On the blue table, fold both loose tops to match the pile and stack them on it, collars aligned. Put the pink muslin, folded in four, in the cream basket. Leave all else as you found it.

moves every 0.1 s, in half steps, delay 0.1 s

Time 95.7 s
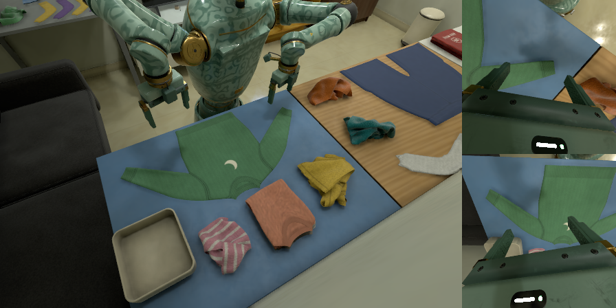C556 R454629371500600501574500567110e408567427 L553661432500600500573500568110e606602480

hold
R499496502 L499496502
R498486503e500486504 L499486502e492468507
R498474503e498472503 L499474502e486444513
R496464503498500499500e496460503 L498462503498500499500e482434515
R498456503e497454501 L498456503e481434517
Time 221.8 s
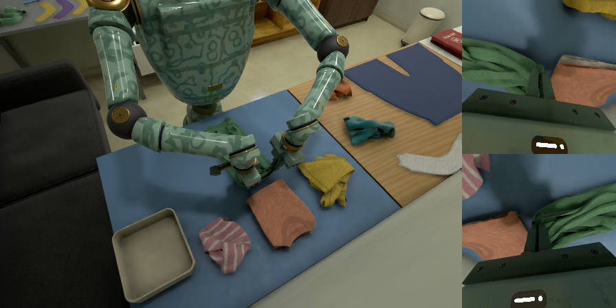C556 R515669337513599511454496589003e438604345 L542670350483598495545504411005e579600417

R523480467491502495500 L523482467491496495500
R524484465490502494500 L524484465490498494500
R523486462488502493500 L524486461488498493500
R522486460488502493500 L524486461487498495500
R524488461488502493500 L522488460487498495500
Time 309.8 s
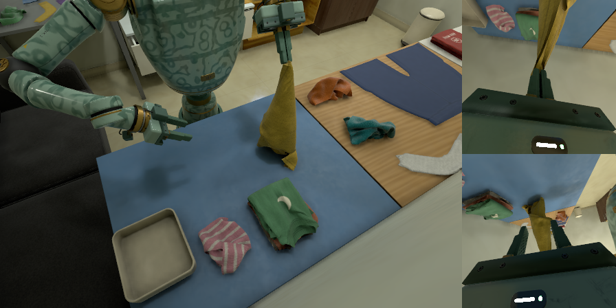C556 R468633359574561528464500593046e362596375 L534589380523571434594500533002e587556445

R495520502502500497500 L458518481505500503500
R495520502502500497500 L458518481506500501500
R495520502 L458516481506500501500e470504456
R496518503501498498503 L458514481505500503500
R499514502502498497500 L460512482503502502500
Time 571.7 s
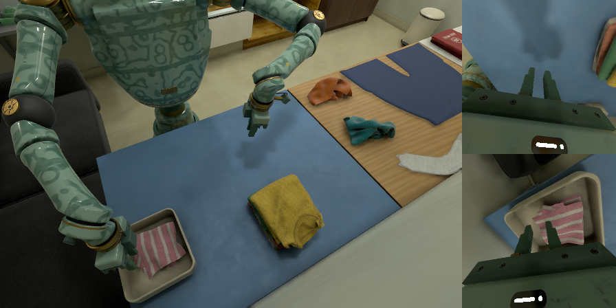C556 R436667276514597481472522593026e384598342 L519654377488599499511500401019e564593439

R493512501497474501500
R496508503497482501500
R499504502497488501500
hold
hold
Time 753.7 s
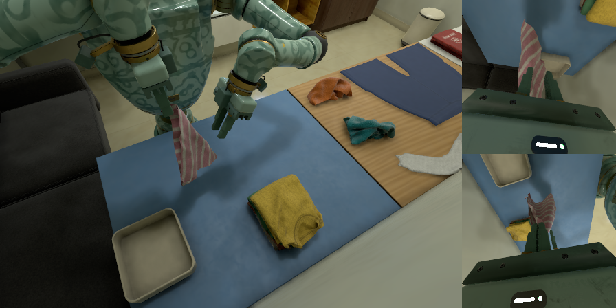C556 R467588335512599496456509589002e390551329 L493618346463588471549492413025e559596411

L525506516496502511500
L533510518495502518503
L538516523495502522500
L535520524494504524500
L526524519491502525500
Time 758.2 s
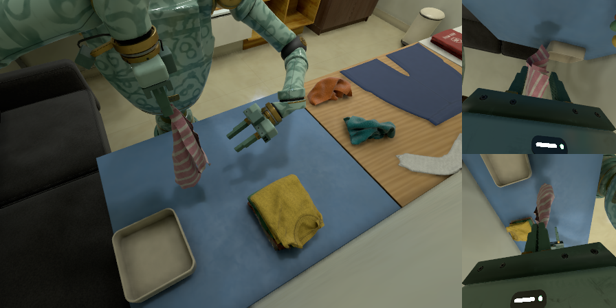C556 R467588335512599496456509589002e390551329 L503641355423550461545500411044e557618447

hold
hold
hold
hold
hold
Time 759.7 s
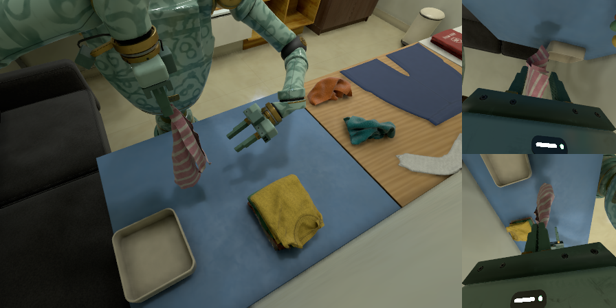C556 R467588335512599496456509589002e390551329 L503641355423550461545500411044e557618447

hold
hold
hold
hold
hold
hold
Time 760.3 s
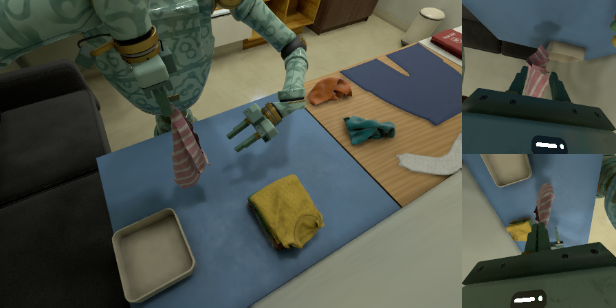C556 R467588335512599496456509589002e390551329 L503641355423550461545500411044e557618447

hold
hold
hold
hold
hold
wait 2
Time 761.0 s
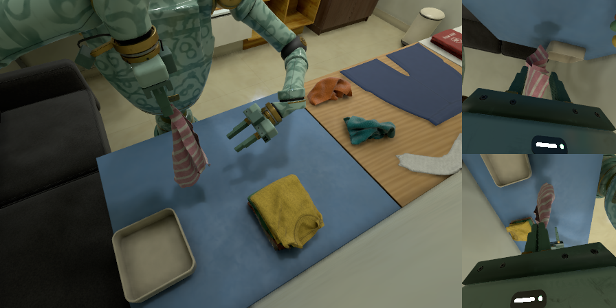C556 R467588335512599496456509589002e390551329 L503641355423550461545500411044e557618447

hold
hold
hold
hold
hold
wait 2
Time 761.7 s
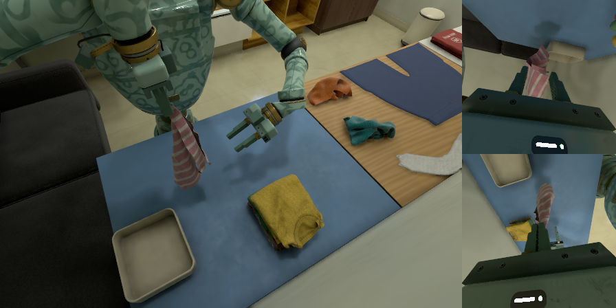C556 R467588335512599496456509589002e390551329 L503641355423550461545500411044e557618447

hold
hold
hold
hold
hold
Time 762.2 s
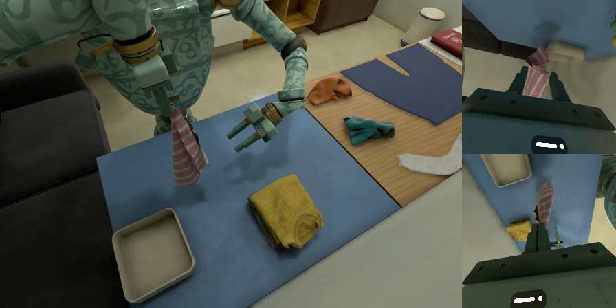C556 R467588335512599496456509589002e390551329 L503641355423550461545500411044e557618447

hold
hold
hold
hold
hold
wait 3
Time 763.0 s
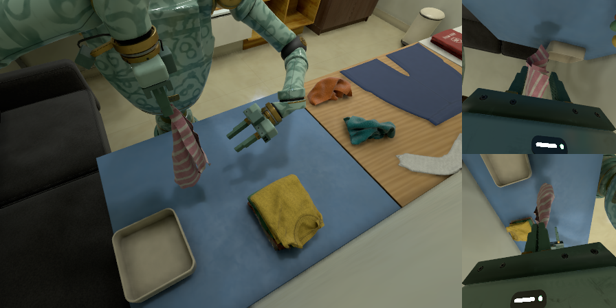C556 R467588335512599496456509589002e390551329 L503641355423550461545500411044e557618447

hold
R500498500500498500500
R500498500500496500500 L499498502499502502500
R500500500500492500500
R501500498500488500500 L497496501
R503500499500482500500 L497494501
R503500499500478500500 L497494501499502502500
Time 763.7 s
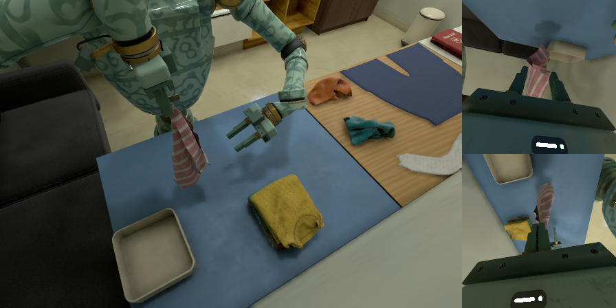C556 R467588335512599498448508585002e391553329 L502641355422549462544500410044e557618447

R504500497500476500500 L499496502499504502500
R504498497500474500500 L497494501
R502498497500472500500 L496494503499502502500
R502500497500472500500 L495494504499502502497
R503500499498472499500 L496494503499504502500
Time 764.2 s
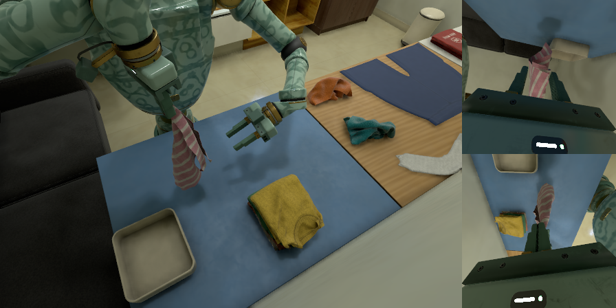C556 R468588334512599501429508570002e393556329 L502640355420548463542500409041e557618446

R503498499498472499500e508520498 L496494503
R504498497500472500500 L495496502499502502500
R504500497500474500500 L495496502499502502500
R504500497500474500500 L495496502499504502500
R504500497499472502500 L495494502499504502497
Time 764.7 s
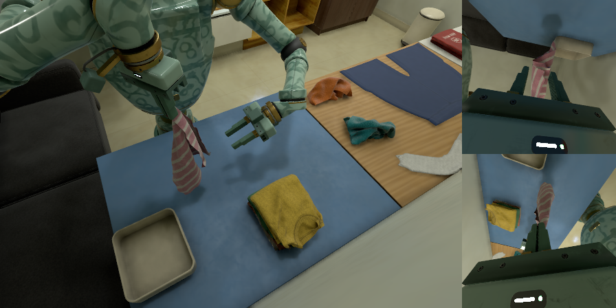C556 R469588333512599504414509550002e395560328 L501639356419546465539500408041e557618446

R504498497499472502500
R503498499500472500500 L496496503500502500500
R503500499500472500500 L495496502499504502500
R502500497500472500500 L493496501
R504500497500472500500 L493498501501502503500
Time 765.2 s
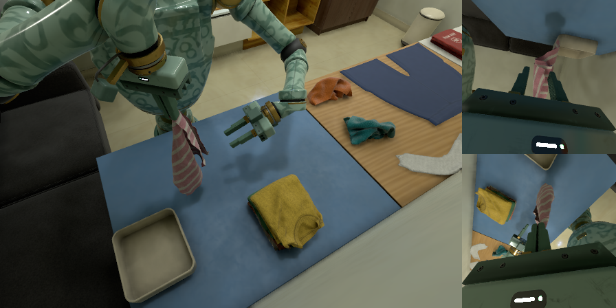C556 R470588332510599507404508525002e398562329 L499638356417545467537500407038e557619445

R504498497498474499500e502500501 L493498501501502503500
R503498499498474499500 L493498501499504502500
R502498497500472500500 L491496500499504502497
R504500497500472500500e508498502 L489496499
R504500497500472500500 L489498499500502500500
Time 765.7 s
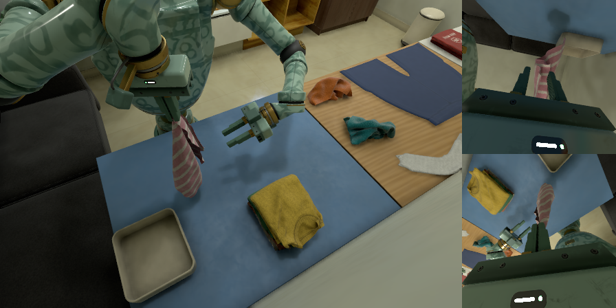C556 R471588331508599509400508500002e400562329 L497637355415544469534500406035e556620443

R503498499500474500500e505490503 L488498498499502502500
R503498499500474500500 L488498498499502502500
R504498497500472500500 L486496497499504502500
R504502497500472500500e508496502 L484498496
R502500497498472499500e503486502 L484498496499502502500
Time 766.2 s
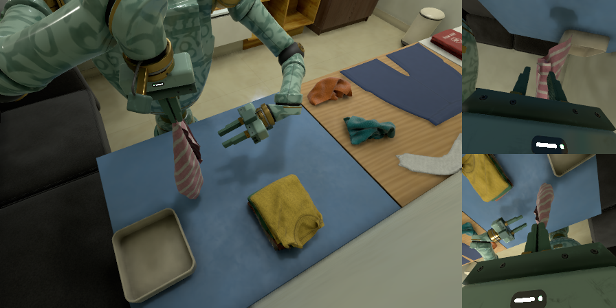C556 R472588330506599511404508475002e402560330 L494637354414542471532500405035e555621440

R502498497498472499500 L484498496499502502497
R504496497500472500500e511492504 L484496496499504502500
R504500497500474500500 L482498495
R504500497500476500500e505496503 L485498494500502500500
R503500499500476500500e503490504 L485498494499502502500
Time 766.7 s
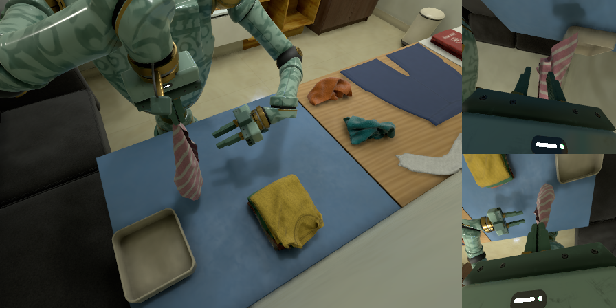C556 R473588329503599512413509452002e404559331 L490636353413541473530500405032e553622437

R501498498500480500500 L486498497499502502500
R500498500500486500500 L489498499
R502500501500490500500 L494500499
hold
R500500500500498500500
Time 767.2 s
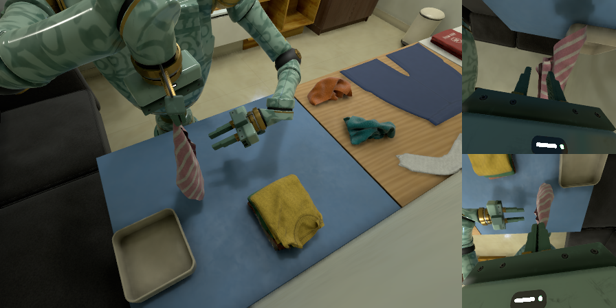C556 R474588329502599512419509442002e405558331 L487636352412540474529500404032e552623436

hold
hold
hold
hold
R499498502
hold
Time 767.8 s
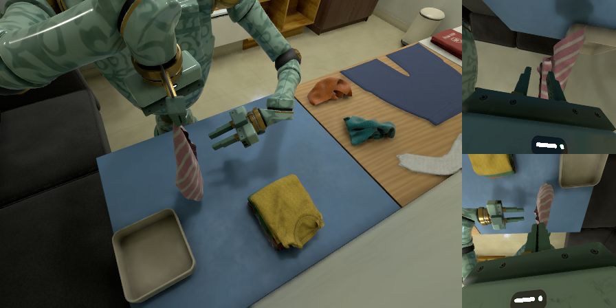C556 R474588329502599512419509441002e405558331 L487636352412540474529500404032e552623436

hold
hold
hold
hold
hold
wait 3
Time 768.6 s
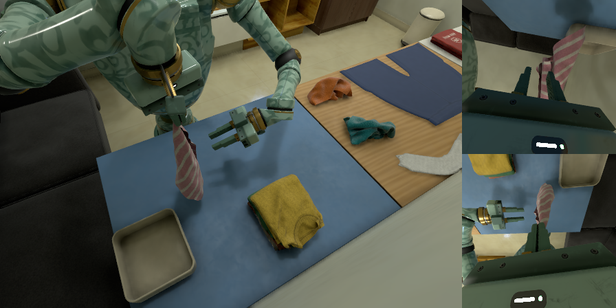C556 R473588329502599512419509441002e405558331 L487636352412540474529500404032e552623436

hold
hold
hold
hold
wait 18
L495498502
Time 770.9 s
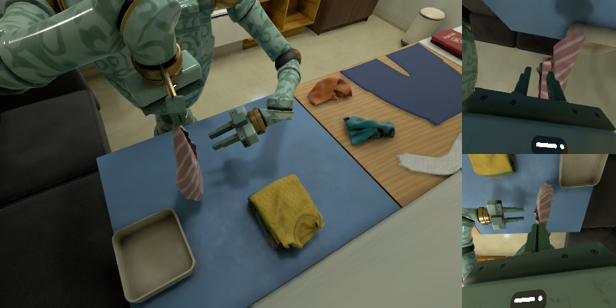C556 R473588329502599512419509441002e405558331 L487636352412540474529500404032e552623436

L490498501499498502500
L483498502498496503500
L477496501498494503500
L470494501498490503500
L467494502499488506500
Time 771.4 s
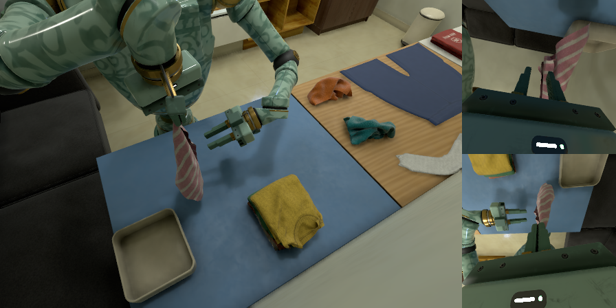C556 R474588329502599512419509441002e405558331 L482636352413538469533500406032e550625437

L469494503499490506500e484522512
L476496503498492503500
L481496501498494503500
L488498500
L495498502
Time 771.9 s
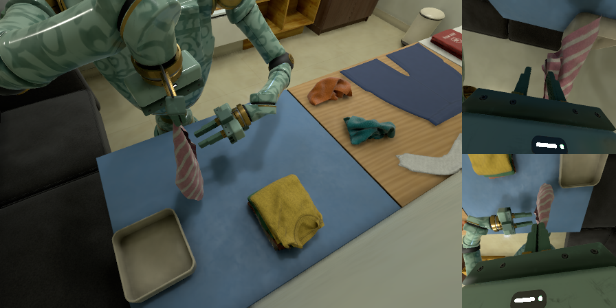C556 R473588329502599512419509442002e405558331 L476635352414534463540500408032e547629440

hold
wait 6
L499500502
L499500502500498500500
L497500501500496500500
L498498499501492498497
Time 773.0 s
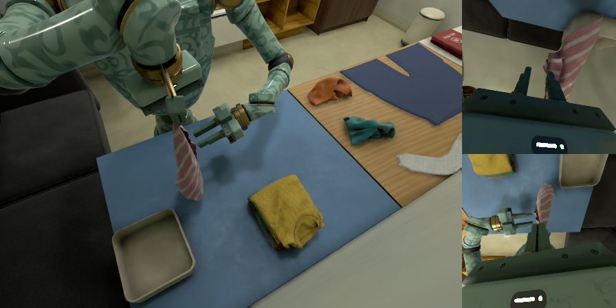C556 R473588329502599512419509441002e405558331 L476635352414534462541500409032e547629440

L498498499502486497500
L496498500504482497500
L494500499505478496500
L495498497505476496500
L495498497505476496500
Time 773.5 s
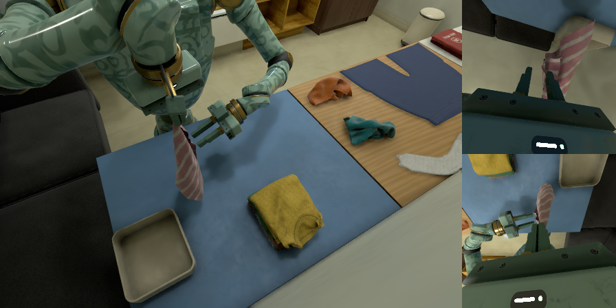C556 R473588329502599512419509441002e405558331 L475635352423539449556501417029e547630443

L496498500505476496500
L496496500505476496500
L496496500503476495497
L497498498503476495500
L497498498504476497500
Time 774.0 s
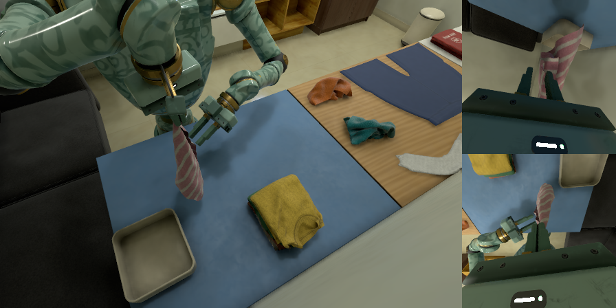C556 R473588329502599512419509441002e405558331 L474634351438544435573501431026e542634446

L497498498504476497500
L497498498505476496500e449532506
L496498500505474496500
L496498500505476496497
L497498501503480495500
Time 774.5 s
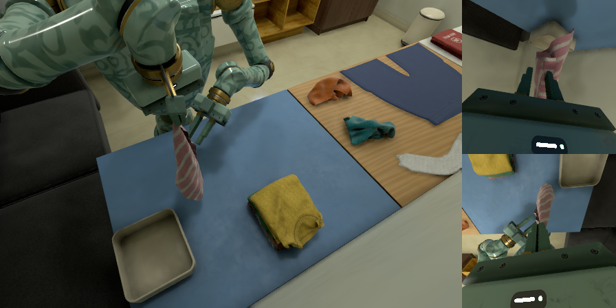C556 R473588329502599512419509441002e405558331 L473634351455548425586501449024e529642448

L498498499502484497500
L500498500503488499500
L500500500503492499500
hold
hold
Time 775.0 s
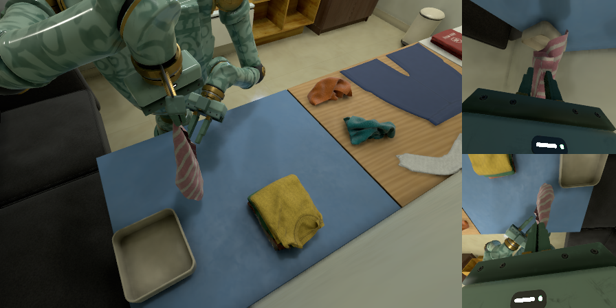C556 R473588329502599512419509441002e405558331 L473634351464550422591500458023e523644447

L499498502
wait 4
L498500499
L499502497
L499506493
L500508491498502499500
L500508488
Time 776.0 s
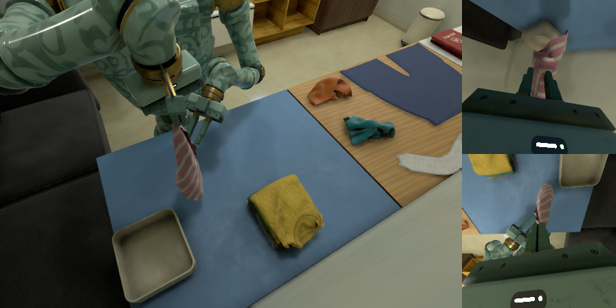C556 R473588329502599512419509441002e405558331 L473635350463550422591500458023e523644447

L498508487
L496510486
L493510487
L493510487
L493510487
